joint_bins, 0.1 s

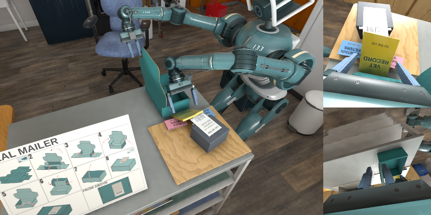R joints 105 33 -97 36 -53 99 -81, 602 -282 175, -3 49 -87, -100 1 4, 30. L joints 113 -5 -125 67 -71 102 -32, 501 87 80, -2 62 -78, 100 0 -3, 110. Torso joints 257. Base. Camera 874 643 757, -29 -63 -72, -91 41 0

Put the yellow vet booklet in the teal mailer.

128 128 128 128 128 128 128 69 128 128 128 128 128 128 128 254 128 128 128 128
